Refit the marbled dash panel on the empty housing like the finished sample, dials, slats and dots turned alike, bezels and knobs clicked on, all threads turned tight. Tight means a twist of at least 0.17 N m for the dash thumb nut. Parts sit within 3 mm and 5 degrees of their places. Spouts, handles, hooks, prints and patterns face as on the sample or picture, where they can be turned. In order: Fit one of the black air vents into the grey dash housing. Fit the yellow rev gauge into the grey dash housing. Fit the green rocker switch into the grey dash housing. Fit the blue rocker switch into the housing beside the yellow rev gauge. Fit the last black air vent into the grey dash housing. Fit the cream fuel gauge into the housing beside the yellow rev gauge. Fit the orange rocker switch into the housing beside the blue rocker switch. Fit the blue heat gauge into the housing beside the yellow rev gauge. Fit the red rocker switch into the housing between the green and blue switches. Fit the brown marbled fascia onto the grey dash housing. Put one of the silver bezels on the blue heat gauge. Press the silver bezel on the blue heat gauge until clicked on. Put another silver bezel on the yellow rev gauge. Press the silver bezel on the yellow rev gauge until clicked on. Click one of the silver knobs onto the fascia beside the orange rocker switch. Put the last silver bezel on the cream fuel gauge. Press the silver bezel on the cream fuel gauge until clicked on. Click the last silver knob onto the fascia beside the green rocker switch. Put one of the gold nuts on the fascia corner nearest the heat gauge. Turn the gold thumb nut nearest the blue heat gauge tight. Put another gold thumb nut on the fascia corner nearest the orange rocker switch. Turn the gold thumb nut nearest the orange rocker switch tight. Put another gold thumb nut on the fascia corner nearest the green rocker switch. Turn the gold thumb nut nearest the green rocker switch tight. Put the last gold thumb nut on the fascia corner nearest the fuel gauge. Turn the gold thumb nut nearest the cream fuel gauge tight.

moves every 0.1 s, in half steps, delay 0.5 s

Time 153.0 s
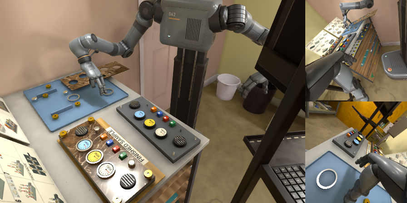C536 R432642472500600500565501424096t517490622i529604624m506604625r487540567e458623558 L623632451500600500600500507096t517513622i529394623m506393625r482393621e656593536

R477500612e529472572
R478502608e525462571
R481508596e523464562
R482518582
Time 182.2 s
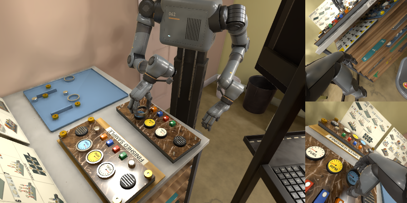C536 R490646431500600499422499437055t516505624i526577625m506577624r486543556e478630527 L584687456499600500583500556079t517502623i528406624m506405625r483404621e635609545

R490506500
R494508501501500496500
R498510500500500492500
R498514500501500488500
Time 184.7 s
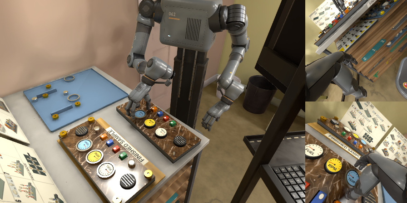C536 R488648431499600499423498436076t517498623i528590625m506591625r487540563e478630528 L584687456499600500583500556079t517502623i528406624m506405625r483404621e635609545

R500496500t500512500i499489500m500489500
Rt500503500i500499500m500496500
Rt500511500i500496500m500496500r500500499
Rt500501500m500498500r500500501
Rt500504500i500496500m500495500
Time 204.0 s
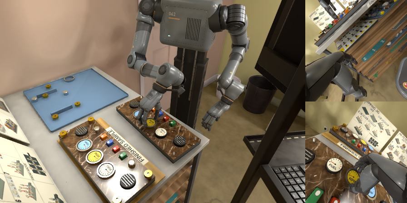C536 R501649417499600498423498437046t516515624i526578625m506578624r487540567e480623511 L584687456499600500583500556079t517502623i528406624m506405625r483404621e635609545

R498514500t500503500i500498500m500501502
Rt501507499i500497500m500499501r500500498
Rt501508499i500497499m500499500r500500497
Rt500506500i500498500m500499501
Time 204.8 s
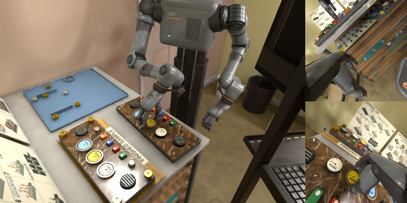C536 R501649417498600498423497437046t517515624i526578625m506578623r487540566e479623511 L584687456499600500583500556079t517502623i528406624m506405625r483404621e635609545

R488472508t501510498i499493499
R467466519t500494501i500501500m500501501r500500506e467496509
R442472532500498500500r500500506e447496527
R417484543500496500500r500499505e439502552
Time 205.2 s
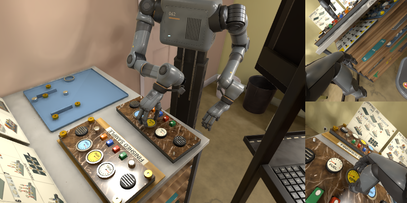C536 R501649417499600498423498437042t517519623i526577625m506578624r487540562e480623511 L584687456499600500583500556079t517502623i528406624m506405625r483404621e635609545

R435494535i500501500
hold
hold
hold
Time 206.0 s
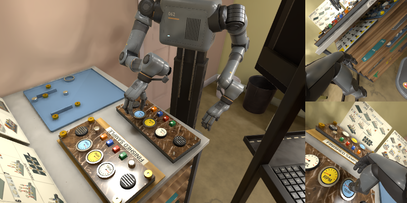C536 R485642426500600499424499435041t517518624i526575625m506576625r487540567e468623520 L584687456500600500583500556079t517502623i528406624m506405625r483404621e635609545

R377498565500494498500
R362498576500494498500e433490606
R374498570500494500500e444482596
R386500563e455478590
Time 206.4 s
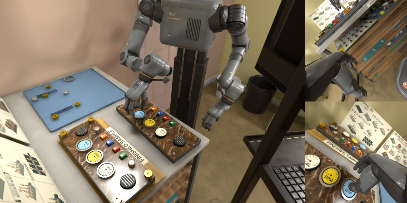C536 R486642425500600499424499435041t517518624i526575625m506576625r487540567e468623520 L584687456499600500583500556079t517502623i528406624m506405625r483404621e635609545

R390500560502496502500
R390498560502494502500
R388500563500494500500
R386500563500496500500
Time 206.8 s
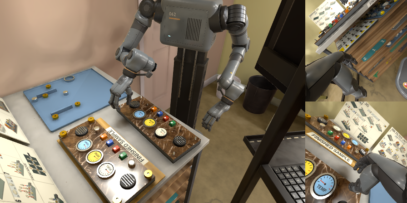C536 R465641436501600500426500433041t517518624i526575625m506576625r487540567e458623536 L584687456499600500583500556079t517502623i528406624m506405625r483404621e635609545

R388500563500496500500
R388500561500496500500e487462561
R388500561500496502500e486462552
R388500561500496502500
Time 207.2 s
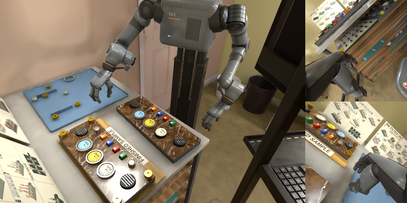C536 R441641450500600500429500430041t517518624i526575625m506576625r487540567e450618555 L584687456499600501583500556079t517502623i528406624m506405625r483404621e635609545

R390502562500496500500
R398506555502496500500
R411514548
R434526537500498502500
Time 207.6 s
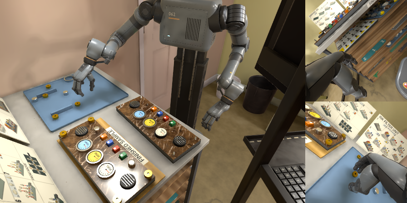C536 R417641463501600500431501427041t517518624i526575625m506576625r487540567e447610570 L584687456499600500583500556079t517502623i528406624m506405625r483404621e635609545

R457538525
R479538512
R493530503
R500516500
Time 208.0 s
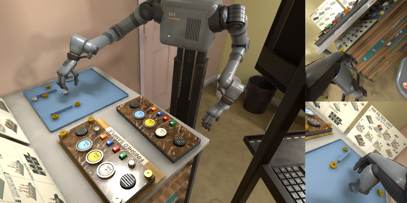C536 R393642476501600500434501425041t517518624i526575625m506576625r487540567e445604577 L584687456499600500583500556079t517502623i528406624m506405625r483404621e635609545

R502508500
R502502500
hold
hold
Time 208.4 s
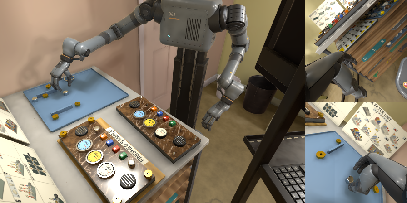C536 R383649482500600500435500424041t517518624i526575625m506576625r487540567e445603578 L584687456499600500583500556079t517502623i528406624m506405625r483404621e635609545

R500512500t500506500i500495500m500494500
R502526500
R502528500i500495500m500494500
R500522500t500504500i500495500m500494500
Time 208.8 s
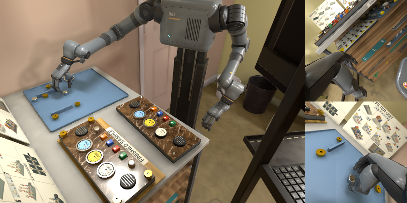C536 R383651482500600500435500424041t517518624i526575625m506576625r487540567e445604578 L584687456499600500583500556079t517502623i528406624m506405625r483404621e635609545

Rt500504500i500495500m500494500
R500504500t500504500i500495500m500494500
Rt500504500i500495500m500494500
Rt500504500i500495500m500497500
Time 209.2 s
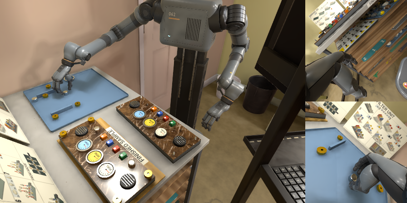C536 R383655482500600500435500424032t517523624i526571625m506571625r487540567e446605577 L584687456499600500583500556079t517502623i528406624m506405625r483404621e635609545

Rt499499500i500495500m500500499
Rt500506498i500498499m500496498
Rt501517495i500494498m500490496r500500498
Rt502523493i499492497m500489496r500500497
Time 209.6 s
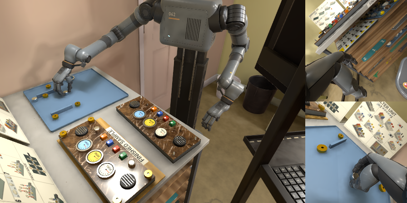C536 R383657482500600500435500424022t517527624i525565625m506564625r487540567e447606577 L584687456499600500583500556079t517502623i528406624m506405625r483404621e635609545

Rt502521494i499491497r500500497
Rm500489496r500500497
Rt502521493i499490497r500500497
Rm500488495r500500497
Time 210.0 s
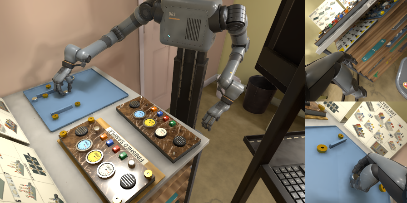C536 R383657482500600500435500424019t517527624i525563625m506563625r487540567e447606577 L584687456499600500583500556079t517502623i528406624m506405625r483404621e635609545

Rt502522493r500500497
R500498500r500500497
R500494500t502523492i499489496
R500488500m500487494r500501498
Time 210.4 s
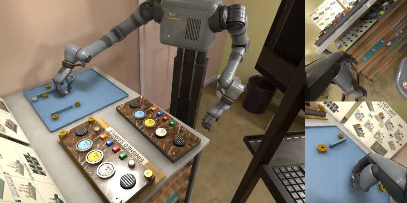C536 R383657482500600500435500424017t517529623i525563624m506562625r487540563e447606577 L584687456499600500583500556079t517502623i528406624m506405625r483404621e635609545

R500478500t503524492
R502464500t503525491i499489496r500501499
R513446499r500501499
R528436492t503526491i499488496r500501499
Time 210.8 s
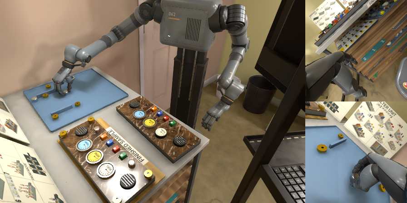C536 R383656482500600500435500424017t517529623i525563625m506562625r487540559e447606577 L584687456499600500583500556079t517502623i528406624m506405625r483404621e635609545

R564448481m500486494r500501499
R598470475
R617488471t503528489i499487495m500485493r500501500e516512510
R622496468
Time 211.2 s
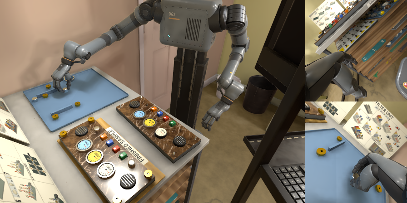C536 R383651482500600500434500424017t517529623i525562624m506562625r487541557e446605578 L584687456500600500583500556079t517502623i528406624m506405625r483404621e635609545

R624500466
R624502466
R624500466
R624500466
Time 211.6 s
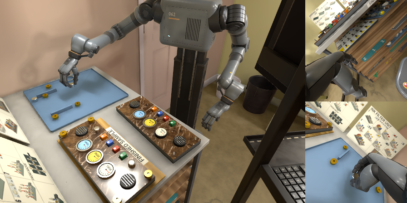C536 R399641478500600500435500424017t517529623i525562624m506562625r486542556e447604580 L584687456500600500583500556079t517502623i528406624m506405625r483404621e635609545

R624500466
R624500466
R622500468
R620500467e516534436
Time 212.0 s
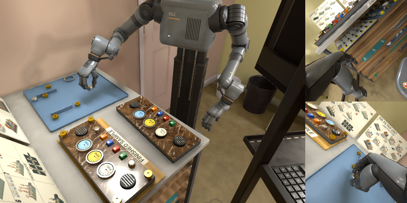C536 R426641471500600500434500424017t517529623i525562624m506562625r486543557e451609579 L584687456500600500583500556079t517502623i528406624m506405625r483404621e635609545

R620500467e522534429
R620500467e531534423
R613502470e537532424
R605502472e540526431
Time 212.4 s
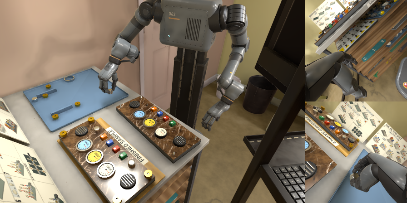C536 R453641464499600500435499424017t517529623i525562624m506562625r486543557e454616571 L584687456500600500583500556079t517502623i528406624m506405625r483404621e635609545

R587504476e537520443
R567506482e532514458
R541512491e519510478
R521516497e510504494
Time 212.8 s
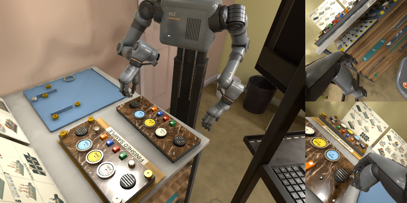C536 R478641457499600500435499424017t517529623i525562624m506562625r486543557e459624555 L584687456500600500583500556079t517502623i528406624m506405625r483404621e635609545

R509512498
R502506498500500498500
hold
hold
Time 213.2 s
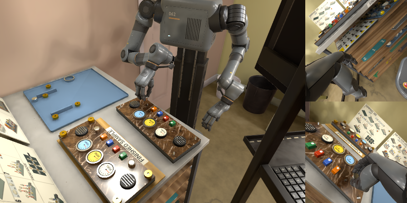C536 R496642452499600500435500424017t517529623i525562624m506562625r486543557e467628543 L584687456499600500583500556079t517502623i528406624m506405625r483404621e635609545

hold
R502508500
R504516501
R502516500
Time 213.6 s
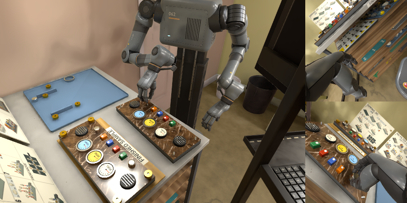C536 R497644452500600500435500424017t517529623i525562624m506562625r486543557e468629542 L584687456500600500583500556079t517502623i528406624m506405625r483404621e635609545

R500512500
R498508500
R496508499
R496508499
R500506500
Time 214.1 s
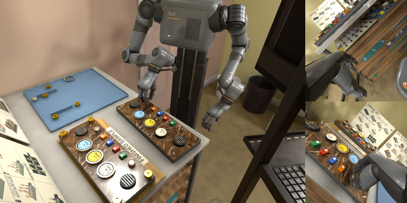C536 R498646452500600500435500424017t517529623i525562624m506562625r486543557e468629542 L584687456499600500583500556079t517502623i528406624m506405625r483404621e635609545

R502504500
hold
Rt504527490
hold
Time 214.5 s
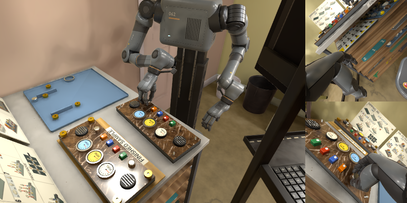C536 R498648452500600500435500424017t517529623i525562624m506562625r486543557e468629543 L584687456499600500583500556079t517502623i528406624m506405625r483404621e635609545

Rt505531487i499484494m500483492
R502502500t505536484i499482493m500481491
R502508500t505537483i498481493m500480490
R502514500
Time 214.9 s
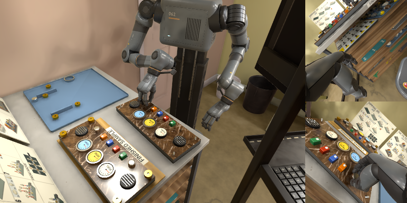C536 R497649452500600500435500424017t517529623i525562624m506562625r486543557e468629544 L584687456500600500583500556079t517502623i528406624m506405625r483404621e635609545

R502520500
R502524500
R502530500
R500534500
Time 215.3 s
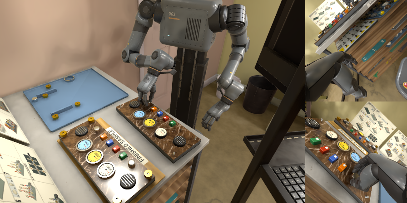C536 R497649452500600500435500424016t518530623i525562624m506562625r486543557e468629544 L584687456500600500583500556079t517502623i528406624m506405625r483404621e635609545

R502534500
hold
R502528500
R502518500
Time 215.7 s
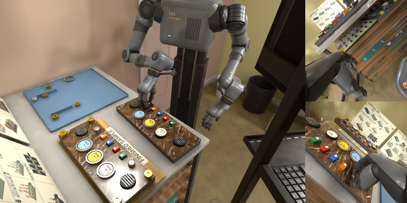C536 R497651452500600499435499424016t517530623i525562624m506562624r486543557e468629545 L584687457499600500583500556079t517502623i528406624m506405625r483404621e635609545

R502508500
R502500500502500498500
R502496500
R502492500
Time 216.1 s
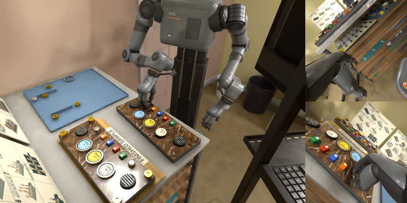C536 R497651452500600498435499424016t517530623i525562624m506562624r486543557e468629545 L584687457499600500583500556079t517502623i528406624m506405625r483404621e635609545

hold
R502492498
hold
hold
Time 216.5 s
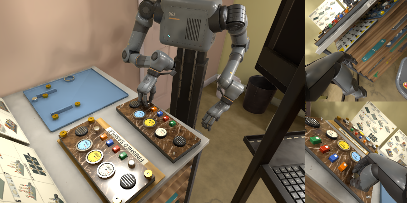C536 R497651452500600500435500424016t517530623i525562624m506562625r486543557e468629545 L584687456500600500583500556079t517502623i528406624m506405625r483404621e635609545

R502496500t502520494i499491497m500490496
R502498500t500501500i500501500m500499500e492496498
Rt500499500m500501500
Rt500499500i500501500m500501500
R500496500t500499499i500501499m500502499
R500492500t500498499i500502499m500502499
R498482502t500492500i501508500m500508499r500499504
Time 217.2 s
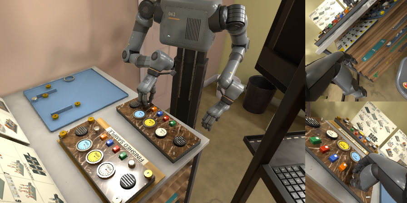C536 R497650452501600500435500424017t518529623i525562624m506562625r486543557e469629545 L584687456500600500583500556079t517502623i528406624m506405625r483404621e635609545

R490474506t500488501i501513501m500513500r500499505
R472466516t500485501i502517501m500516500r500499505
R448466529500502500500t500484500i502517500m500517500r500499505
R423478544500504500500t500483500i502517500m500517500r500499505
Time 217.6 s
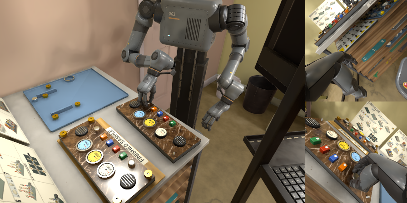C536 R497650452501600500435500424022t517527624i525565625m506565625r486543557e468629544 L584687456500600500583500556079t517502623i528406624m506405625r483404621e635609545

R406490555500504500500t500487500i501512500m500513500r500499504e459472585
R397496559500504500500e458462597
R394498561502504502500
R402500556502504502500
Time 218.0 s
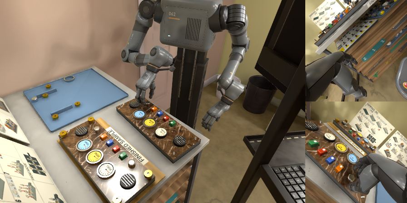C536 R495645453501600500435500424046t517516624i526578625m506578625r487542561e467628545 L584687456499600500583500556079t517502623i528406624m506405625r483404621e635609545

R411500552500504502500
R415500549500504502500
R418500547e499456569
R418500547500504500500e503456562
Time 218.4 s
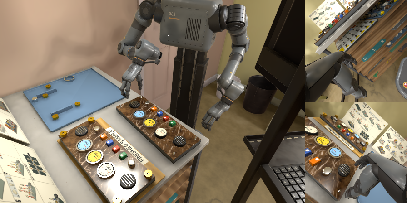C536 R476641464501600500433501426080t517499624i528595625m506595625r487541566e459623562 L584687456499600500583500556079t517502623i528406624m506405625r483404621e635609545

R413500548
R409500551500504502500
R406500555502504502500
R402500556502506502500
